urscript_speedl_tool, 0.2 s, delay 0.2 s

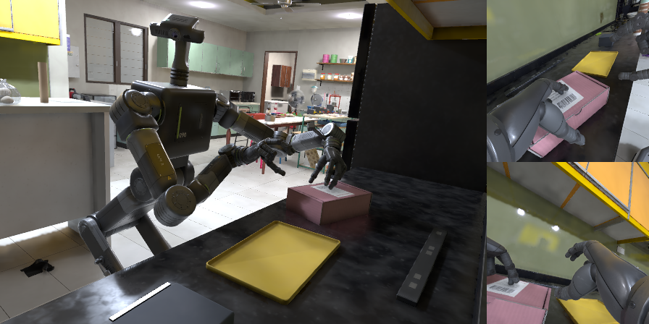R 147 218 981, 77 37 -52, 13 -89 -44, 70, tips 15 4 125, 24 89 125, 7 90 125, -10 40 66, -21 39 59. L 278 292 1047, -41 86 -29, -26 20 94, 96, tips 15 11 123, 24 -106 124, 5 -106 126, -10 -40 66, -21 -39 60. Base. Camera 371, 2 23 97, 100 -8 0

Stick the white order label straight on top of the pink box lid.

speedl(in_tool([0.002, 0.000, -0.004, 0.00, 0.00, 0.00]), a=5) # right
rq_move(69) # right
set_thumb([0.000, 0.000, 0.000]) # right
set_index([0.000, 0.000, 0.000]) # right
set_middle([0.000, 0.000, 0.000]) # right
set_ring([0.000, 0.000, 0.000]) # right
set_little([0.000, 0.000, 0.000]) # right
speedl(in_tool([-0.005, 0.067, 0.047, 0.00, 0.00, 0.00]), a=5) # left
rq_move(0) # left
set_thumb([0.000, 0.000, 0.000]) # left
set_index([0.000, 0.000, 0.000]) # left
set_middle([0.000, 0.000, 0.000]) # left
set_ring([0.000, 0.000, 0.000]) # left
set_little([0.000, 0.000, 0.000]) # left
set_base([0.000, 0.000, 0.00])
